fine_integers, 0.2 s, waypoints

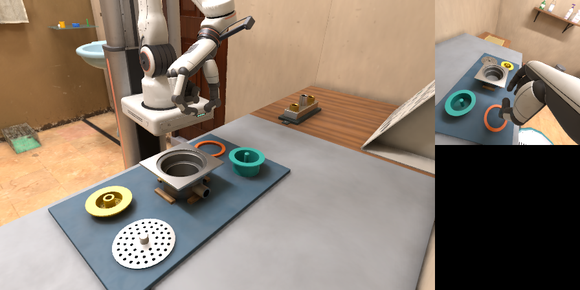R 498 -136 127, 31 -6 -95, 1 -100 6, 10, tips 25 44 154, 25 89 156, 9 61 105, -14 57 93, -30 55 84. Camera 998 -524 396, -65 58 -49, 66 75 2
49835,-13633,12715,30420,250,4841,1010,2466,4374,15430,2496,8891,15586,875,6137,10498,-1375,5729,9317,-2991,5547,8401

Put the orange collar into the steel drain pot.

49566,-14404,10891,30298,-1791,5078,1067,2485,4349,15453,2463,8995,15578,865,6162,10611,-1385,5770,9368,-2955,5549,8455
